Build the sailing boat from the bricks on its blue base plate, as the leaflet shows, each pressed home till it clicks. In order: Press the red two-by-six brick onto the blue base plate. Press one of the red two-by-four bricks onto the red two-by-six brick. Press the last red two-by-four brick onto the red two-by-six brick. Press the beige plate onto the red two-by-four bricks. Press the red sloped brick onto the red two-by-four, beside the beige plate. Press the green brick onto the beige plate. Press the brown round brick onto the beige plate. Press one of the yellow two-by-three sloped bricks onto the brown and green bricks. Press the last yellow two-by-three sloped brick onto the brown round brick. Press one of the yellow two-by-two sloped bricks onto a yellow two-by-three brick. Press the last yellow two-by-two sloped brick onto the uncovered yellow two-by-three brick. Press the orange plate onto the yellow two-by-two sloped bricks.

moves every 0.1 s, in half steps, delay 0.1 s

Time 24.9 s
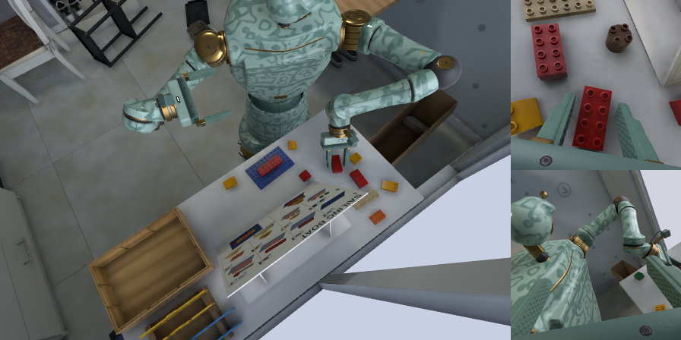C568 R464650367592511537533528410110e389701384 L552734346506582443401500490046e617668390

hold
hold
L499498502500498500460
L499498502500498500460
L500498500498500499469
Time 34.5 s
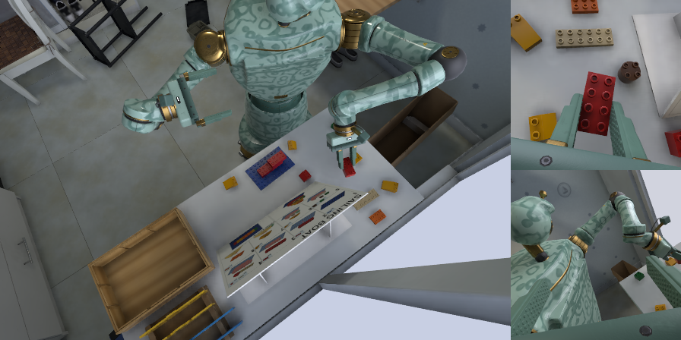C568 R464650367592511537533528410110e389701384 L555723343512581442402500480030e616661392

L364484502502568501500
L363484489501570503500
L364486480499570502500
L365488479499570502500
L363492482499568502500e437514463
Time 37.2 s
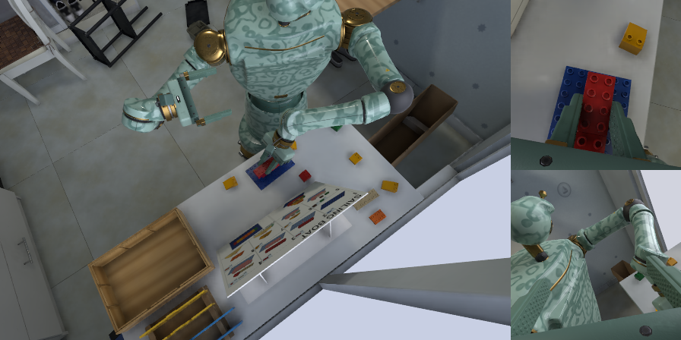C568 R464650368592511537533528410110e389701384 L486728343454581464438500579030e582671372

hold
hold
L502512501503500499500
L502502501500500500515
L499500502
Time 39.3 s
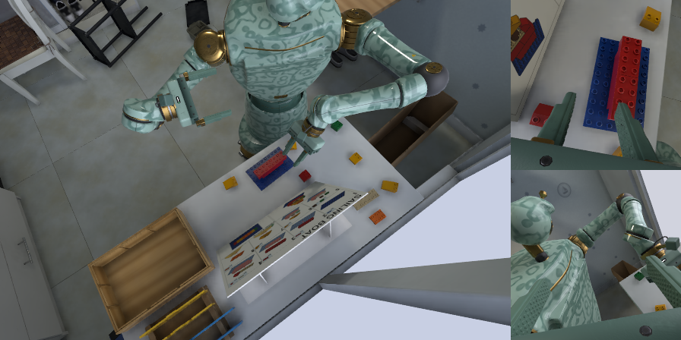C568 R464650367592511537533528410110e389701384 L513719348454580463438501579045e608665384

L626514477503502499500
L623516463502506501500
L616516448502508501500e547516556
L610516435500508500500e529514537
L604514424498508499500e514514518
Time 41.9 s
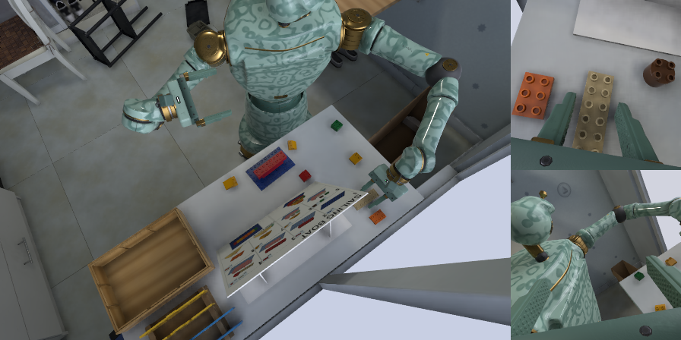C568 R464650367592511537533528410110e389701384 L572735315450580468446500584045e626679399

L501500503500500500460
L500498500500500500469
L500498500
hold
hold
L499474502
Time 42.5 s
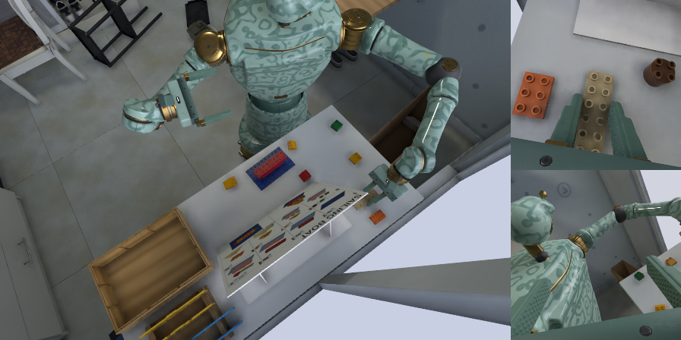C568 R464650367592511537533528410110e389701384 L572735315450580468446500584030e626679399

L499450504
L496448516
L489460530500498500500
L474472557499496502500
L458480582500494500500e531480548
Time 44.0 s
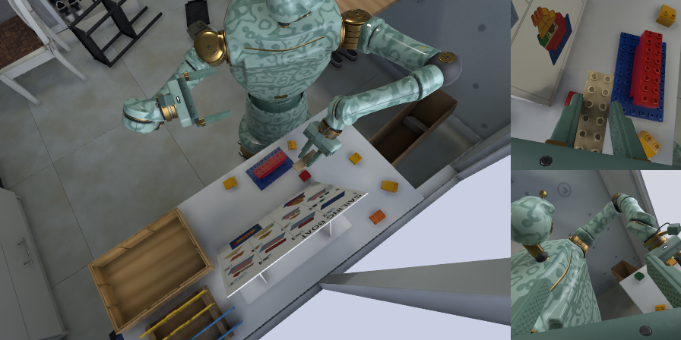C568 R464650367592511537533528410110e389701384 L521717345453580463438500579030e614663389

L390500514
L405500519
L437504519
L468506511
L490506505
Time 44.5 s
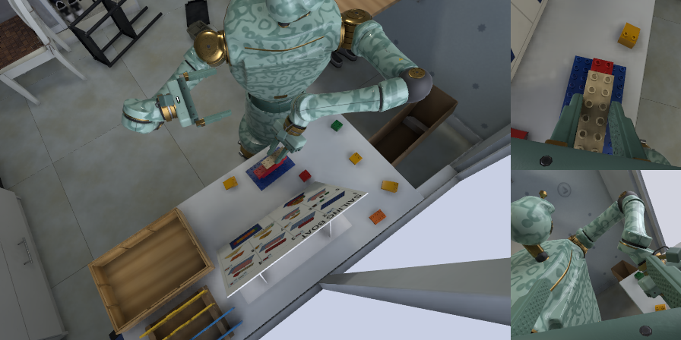C568 R464650367592511537533528410110e389701384 L495717349453580463438500578030e592663376

L497504501
hold
hold
hold
L504508501e502498501
L504516500
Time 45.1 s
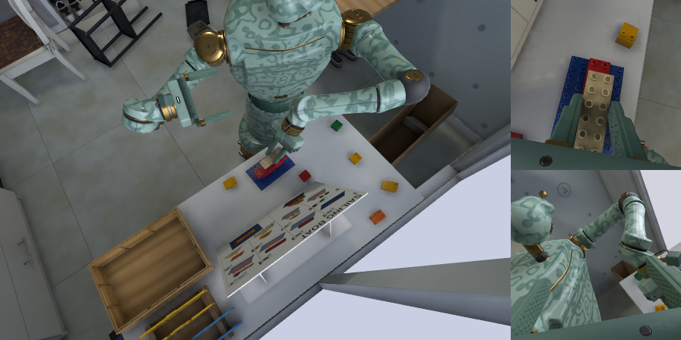C568 R464650367592511537533528410110e389701384 L493718349453580463438500578030e590664375

L504518500
L502516501
L499512502
L499512502
L502514501503500499500
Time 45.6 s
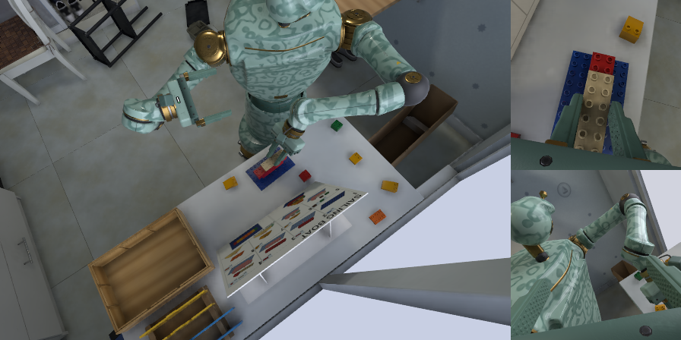C568 R464650367592511537533528410110e389701384 L494723349453580463438500578030e590665375

L502520501
L503528499504500495500
L503534499
L503534499506498496500
hold
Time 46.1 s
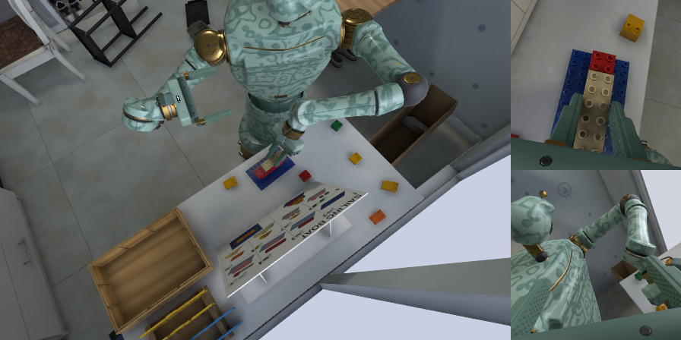C568 R464650368592511537533528410110e389701384 L494724349453580463438500578031e590667375

hold
L502514501503500497500
L502504501501500498515
L501502503500500500500
L499494502
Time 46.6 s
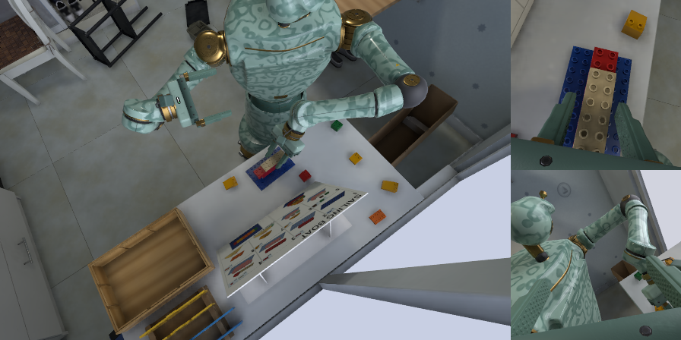C568 R464650367592511537533528410110e389702384 L494725349453580463438499578045e590667375

hold
hold
hold
L499476502
L499458502
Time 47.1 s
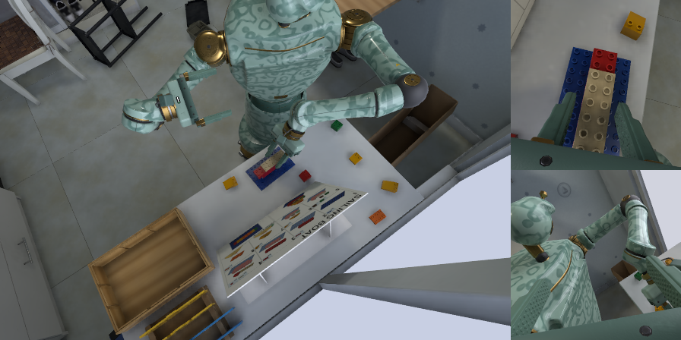C568 R464650367592511537533528410110e389701384 L494725349453580463438499578045e591667375

L499468502
hold
L500502500498500499500
L500502500498500499466
hold
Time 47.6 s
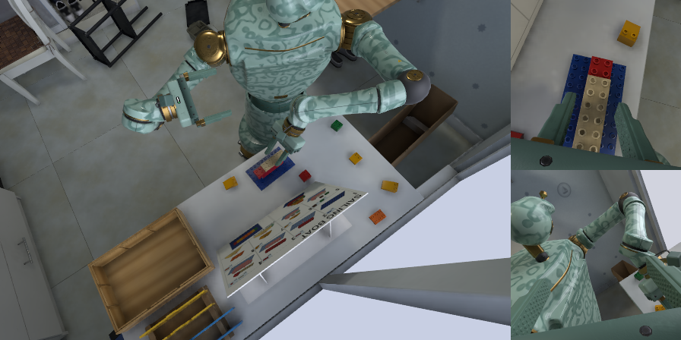C568 R464650367592511537533528410110e389701384 L494719349453580463438500578043e591664375

hold
hold
L501500503
L501508503
L499518502
L500524500503500499500
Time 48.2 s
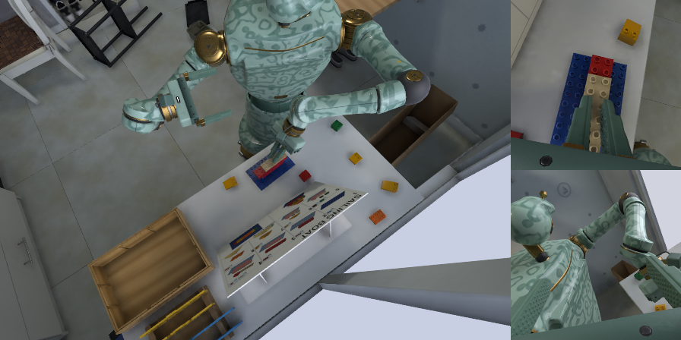C568 R464650367592511537533528410110e389701384 L494721349453580463438500578011e591664375

L500524500503500497500
L502524501503500497500e493502497
L503532499504498495500e489504496
hold
hold
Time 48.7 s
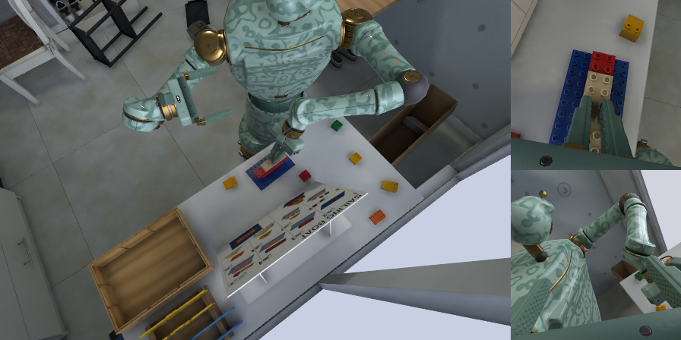C568 R464650368592511537533528410110e389701384 L494723349454581463438500578011e590665375

L503530499506500496500
hold
hold
L502516501503500497500
L501500503501500498500
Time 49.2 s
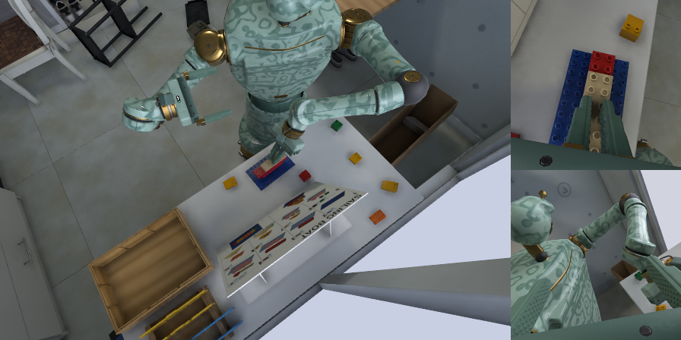C568 R464650368592511537533528410110e389701384 L494723349453581463438500579011e590665375

L501484503500500500500
L499472502
L499476502
hold
hold
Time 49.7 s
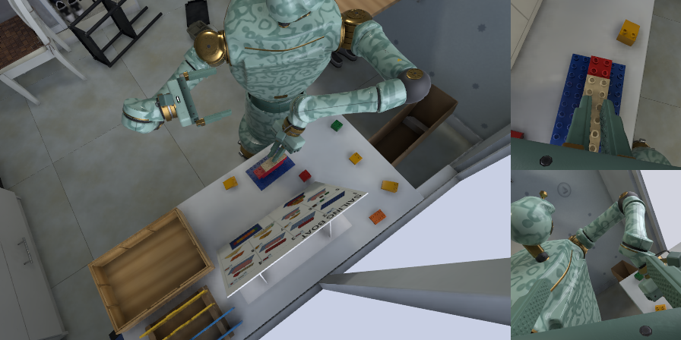C568 R464650368592511537533528410110e389701384 L494719349453580463438500579011e591663375

hold
L501488503
L502480501
L515480495
L533490487500500500517
L564508473500502500500
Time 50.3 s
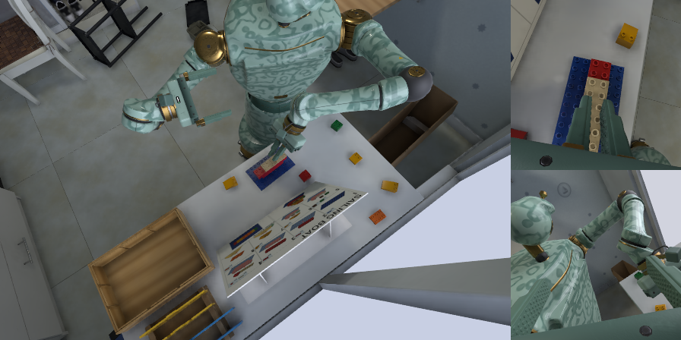C568 R464650367592511537533528410110e389701384 L495716349453581463438500579011e592661376

L590530461500504500532
L601548459501506498500
L593552463501508498500e566532536
L565540475501508498500e540522524
L535520488500504500500e522510515
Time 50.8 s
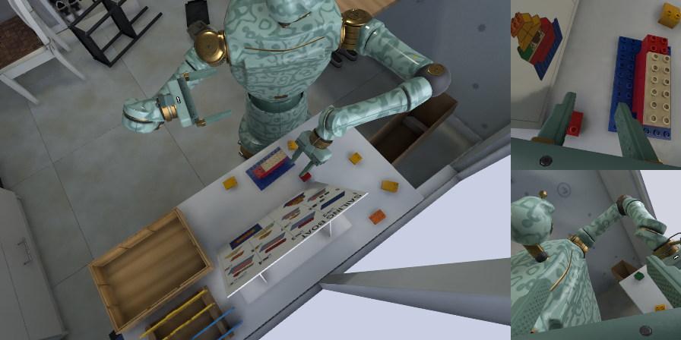C568 R464650367592511537533528410110e389701384 L517724339452581466442500581046e609668384

L513510494e507506505
L503504499
L499504502
hold
hold
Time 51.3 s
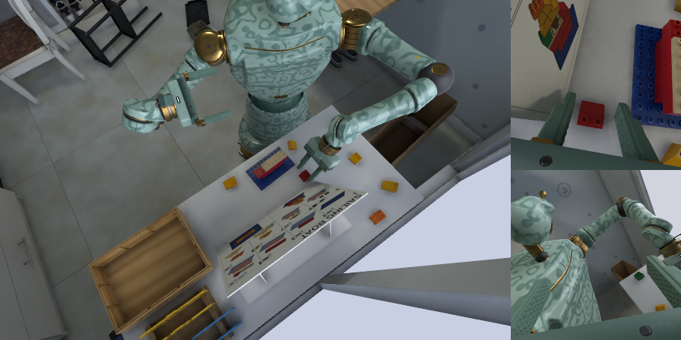C568 R464650367592511537533528410110e389701384 L521728337452581467443500582046e612670386

hold
L500512500
L500524500
L500530500500498500500
L501526503
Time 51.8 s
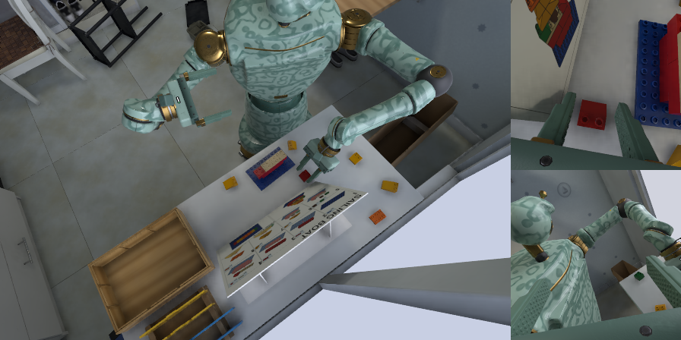C568 R464650367592511537533528410110e389701384 L521731337452581467443500582046e612671386

L501516503
L499508502
L500502500
hold
L500498500500500500460
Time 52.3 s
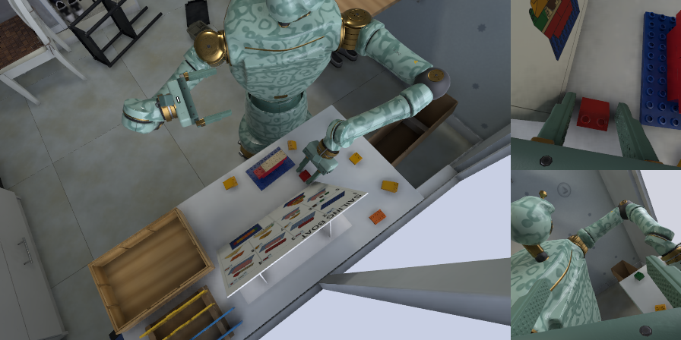C568 R464650367592511537533528410110e389701384 L521734337452581466442500582046e612674385

L499498502500500500460
L499498502500500500460
hold
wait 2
L500474500
L499450502
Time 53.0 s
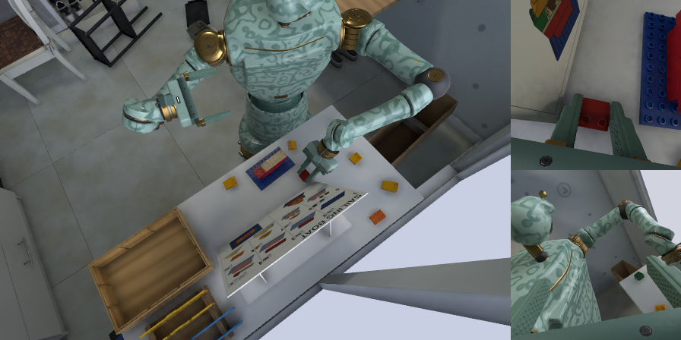C568 R464650367592511537533528410110e389701384 L521734337452581466442500582030e611674385

L489448511500498500500
L473458522500496500500
L437460536500494500500
L406458544500492500500e429460462
L382460528
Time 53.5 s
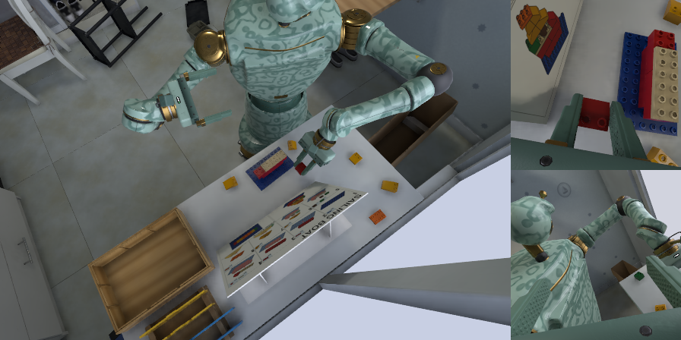C568 R464650367592511537533528410110e389701384 L517724340453581465441500580030e608667383

L373466507
L383480481500500500500
L402492465
L436502467
L467506479
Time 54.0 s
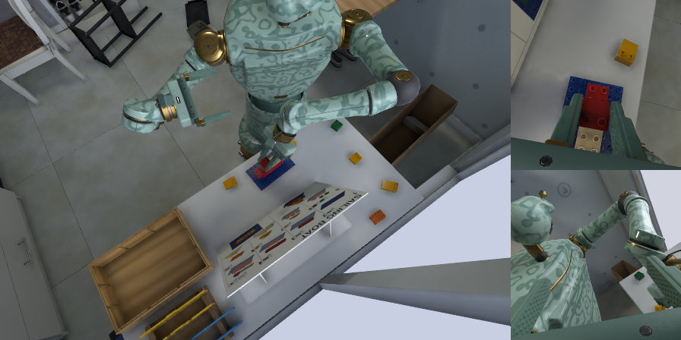C568 R464650367592511537533528410110e389701384 L485716341454582464438500579030e580662373

L491506490497500501500
L499506497
hold
hold
hold
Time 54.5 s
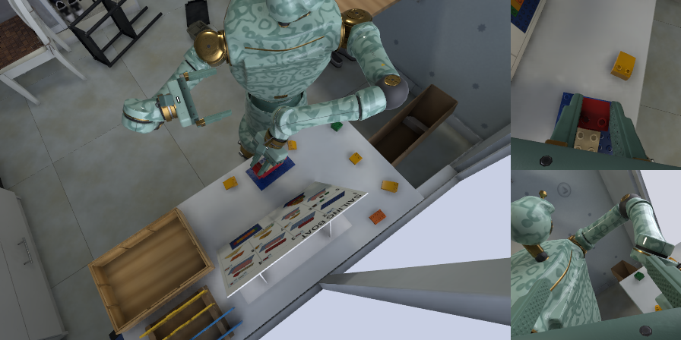C568 R464650367592511537533528410110e389701384 L480718338454581464438500579030e576664372

L500508500
L502516501
L503518503
L505514504
L505512504
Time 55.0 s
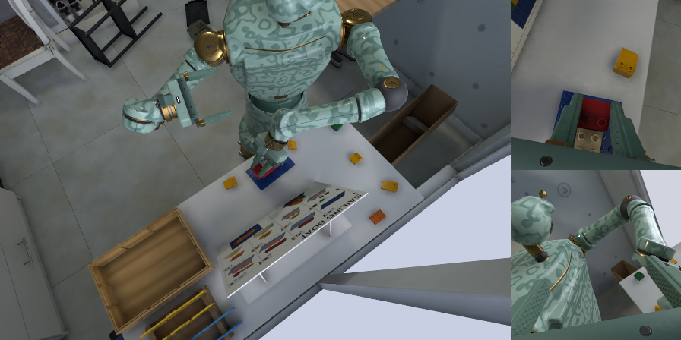C568 R464650367592511537533528410110e389701384 L481721339454581464438500579030e576666371

L501512503
L499512502502500501500
L500514500503500499500
L500518500
L500518500503500497500
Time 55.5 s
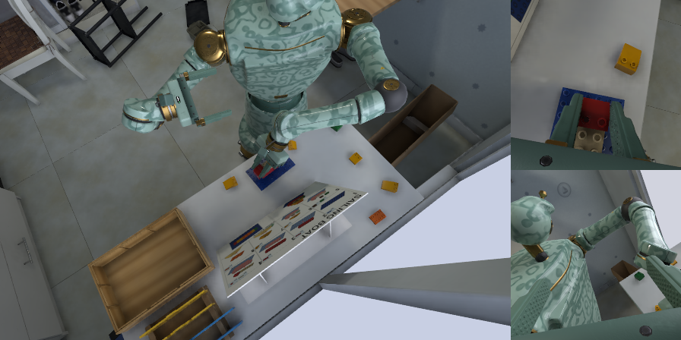C568 R464650368592511537533528410110e389701384 L481723339454581464438500579030e576667371

L500518500
hold
hold
L502510501501500498500
L502502501500500500516
L502500501
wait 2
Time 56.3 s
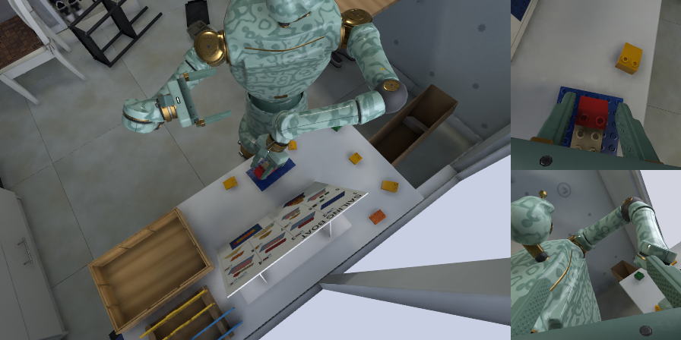C568 R464650367592511537533528410110e389701384 L481724339454581464438499579046e577668371

hold
L499498502
hold
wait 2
L500478500
L501458503500502500500
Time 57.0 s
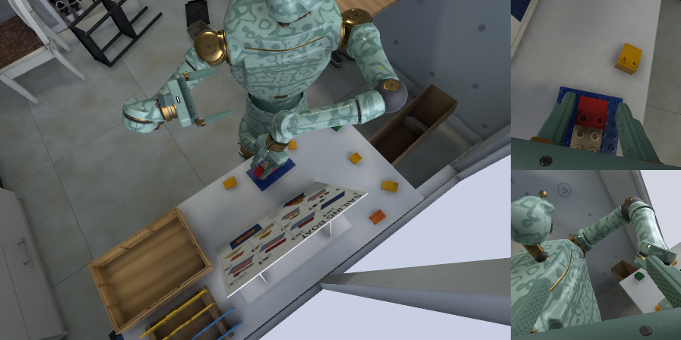C568 R464650367592511537533528410110e389701384 L481723339454581464438500579046e577667371

L512456509500506500500e516468508
L525468518500514500500
L551480534501530498500
L574490552503546499500
L590498562503556499500
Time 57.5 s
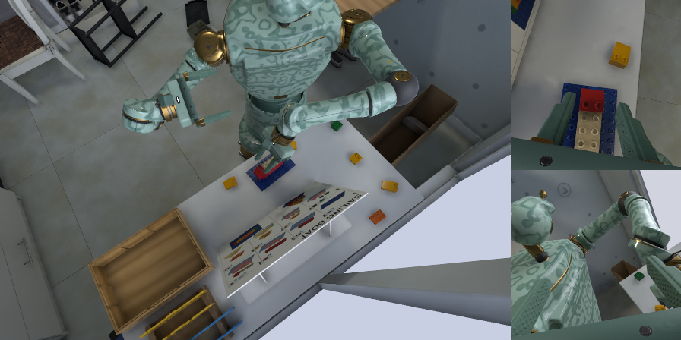C568 R464650367592511537533528410110e389701384 L487715343451581470448500585046e584662374

L597504567503560497500
L598510569501562496500
L599518572501562496500
L600524570501560496500
L598526569503560497500
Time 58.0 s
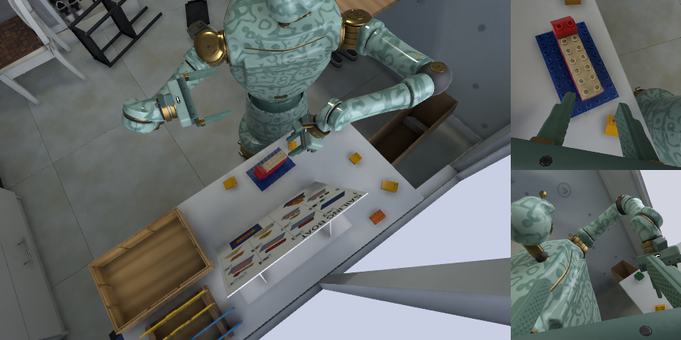C568 R464650367592511537533528410110e389701384 L509716358444583495493501600046e610667385

L600528570503562497500
L600528570501562496500
L600526570501560496500
L598522569501558496500
L591516565501548498500
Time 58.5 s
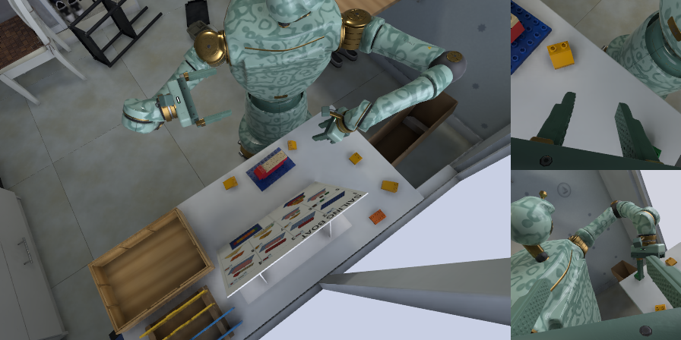C568 R464650367592511537533528410110e389701384 L535723375452584524546501589046e626672399

L579512556501534498500e535492554
L554510538501520498500e524494539
L528508521
L512508509
L505508504
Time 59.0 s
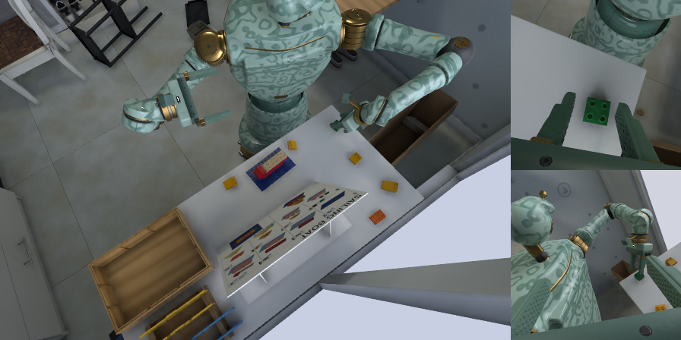C568 R464650367592511537533528410110e389701384 L555727389462585538571501570046e633672411

hold
hold
hold
L501514503
L501528503498498499500
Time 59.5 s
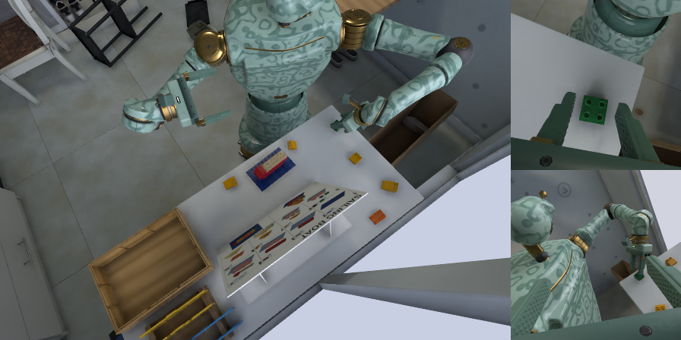C568 R464650367592511537533528410110e389701384 L555728389463585538571500570046e634672411

L501530503
L501524503
L499516502
L499510502
hold
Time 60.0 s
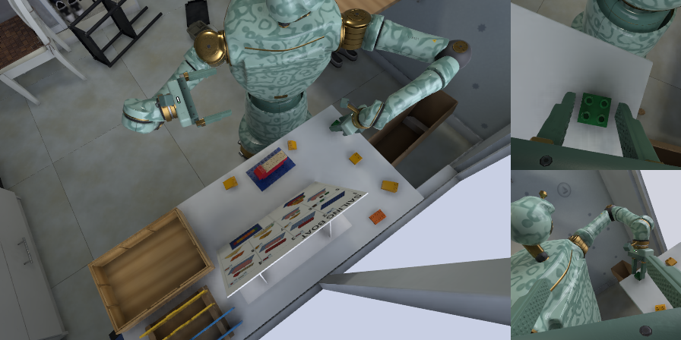C568 R464650367592511537533528410110e389701384 L556734390463585537571500571046e634675411

hold
L500498500500500500460
L500498500500500500460
L500500500500500500460
L499500502500500500490
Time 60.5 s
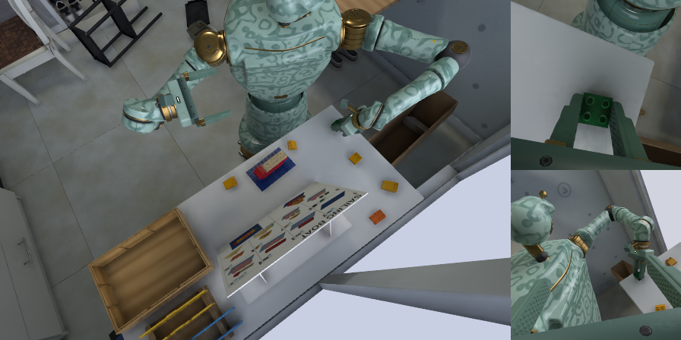C568 R464650367592511537533528410110e389701384 L556735390463585537571500571030e634675411

L499500502500500500490
L500500500500500500490
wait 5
L499474502
L497450501500498500500
L491448496500492500500
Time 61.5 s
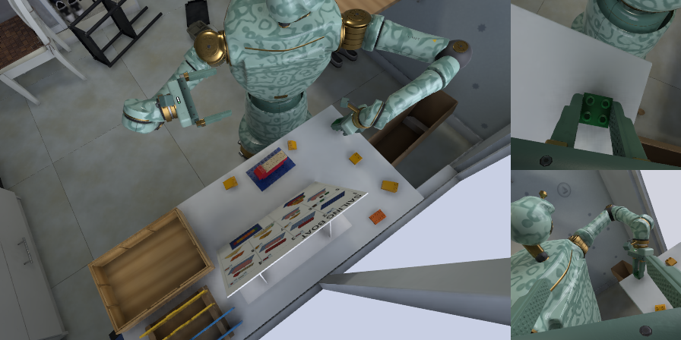C568 R464650367592511537533528410110e389701384 L556733390463585537571500571030e634675411

L479460488500482500500
L455470472500464500500
L435474458500448500500e486488475
L422474451500436500500
L417468447499430502500
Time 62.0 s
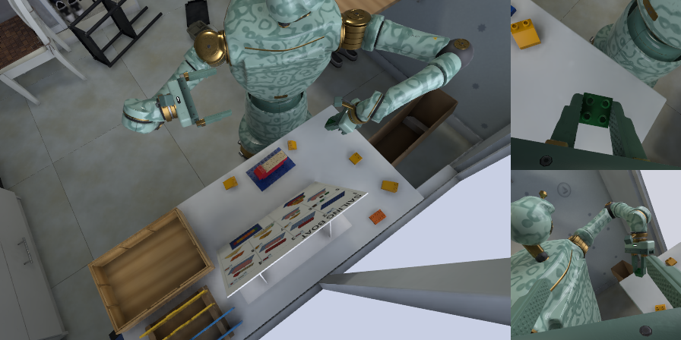C568 R464650367592511537533528410110e389701384 L545722383454585525546499589030e632671408

L414466446497430501500
L414466446497430501500
L414472446497428501500
L414478444497428501500
L414488446497430501500
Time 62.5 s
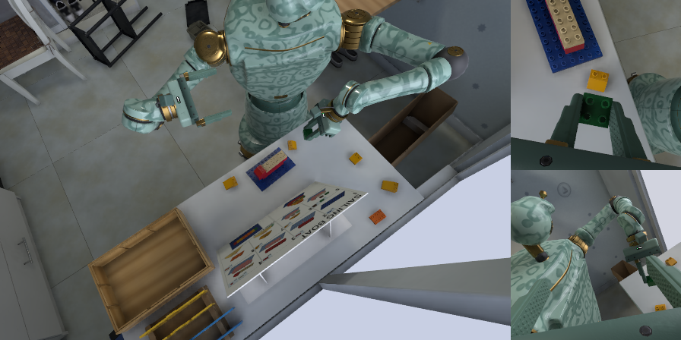C568 R464650367592511537533528410110e389701384 L522714368449585492483499599030e621665395

L415496446497432501500e405464436
L420500451497444501500
L431500457497460501500
L456504470497478501500
L476506484
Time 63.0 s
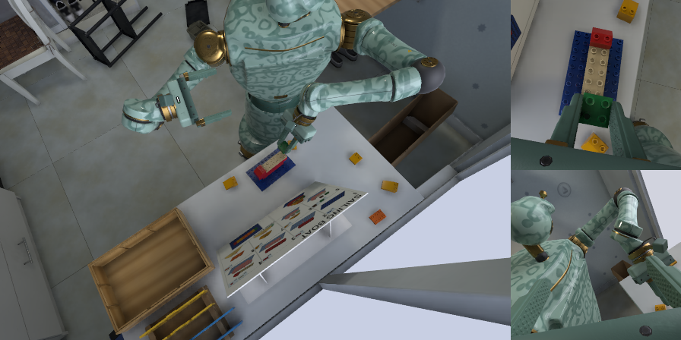C568 R464650367592511537533528410110e389701384 L502714356458585469439499579030e598658380

L491506495498498499500
L498506499
hold
hold
hold
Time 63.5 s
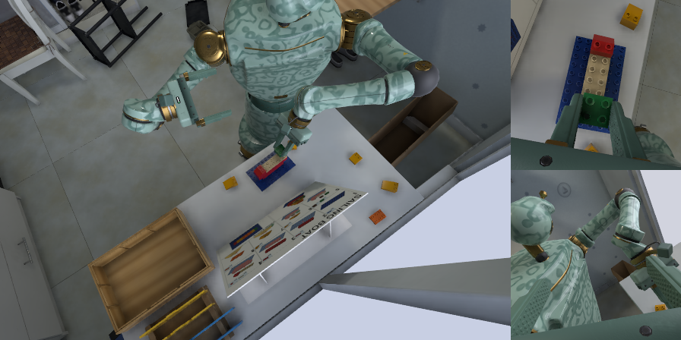C568 R464650367592511537533528410110e389701384 L501715354459585467438500578030e594659378

L503510499
L503522497502498501500
L503524497
L502518501
L501512503
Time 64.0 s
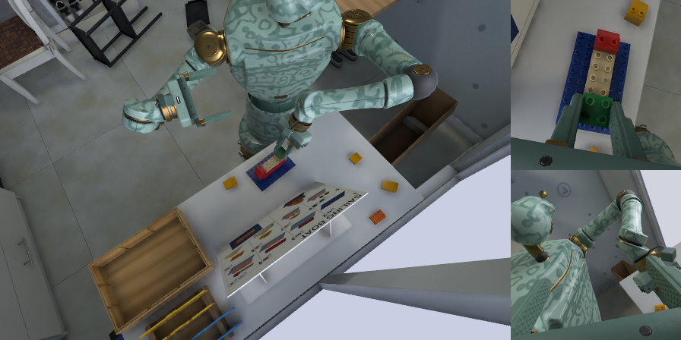C568 R464650367592511537533528410110e389701384 L501719353459585467437499578030e595661377

L499510502
L500512500
L500512500501500498500
L502516501
L503520499503500497500
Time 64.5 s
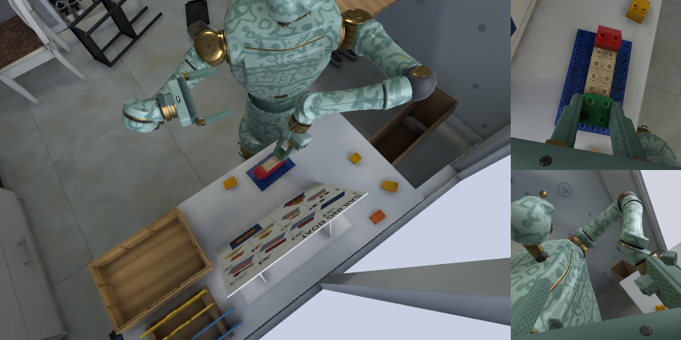C568 R464650368592511537533528410110e389701384 L501721354459585467437500578030e595663377

L503516499
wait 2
L500508500501500498500
L500502500500500500516
L500500500
hold
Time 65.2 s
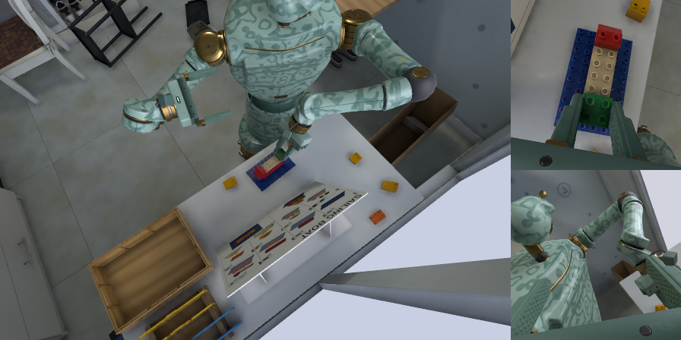C568 R464650367592511537533528410110e389701384 L501722353458585467437499578032e595664377

hold
hold
hold
L499476502
L502456501
L513456494500502500500
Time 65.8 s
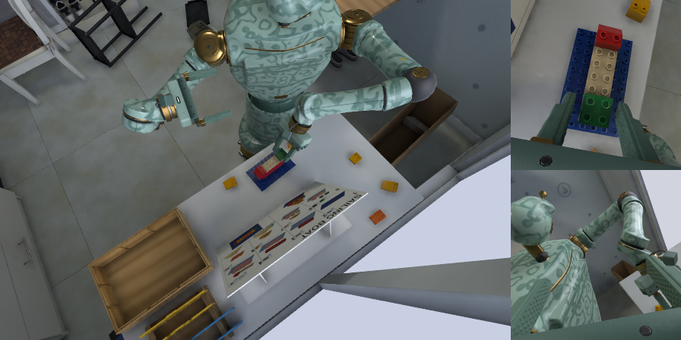C568 R464650367592511537533528410110e389701384 L501720353458585467437499578046e595663377

L528468487499506502500e533486519
L562482483496510505500e566500536
L592492484496514505500
L612506487496516505500
L620518488496514505500
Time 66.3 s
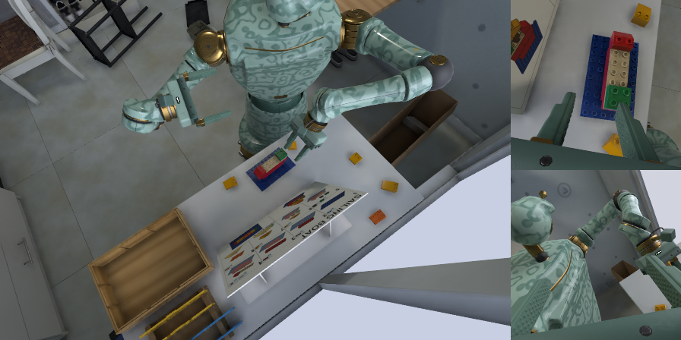C568 R464650367592511537533528410110e389701384 L510713350455583468442500581046e608661385

L620530482497508503500
L615536469499504502500
L596540440
L573538414
L543530403e479514471
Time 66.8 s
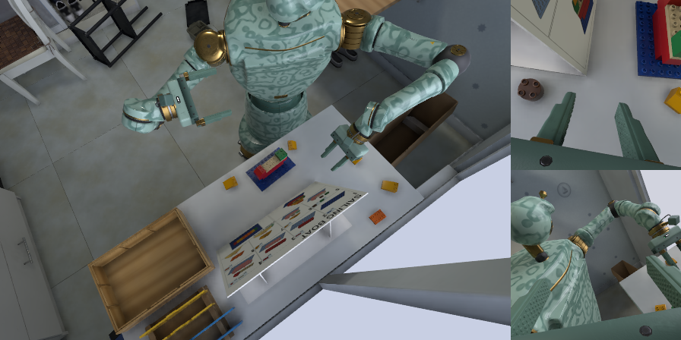C568 R464650368592511537533528410110e389701384 L543721342449581470449499586046e628671402

L520522409e467508457
L505514436
L498508465
L496504488
L497504497
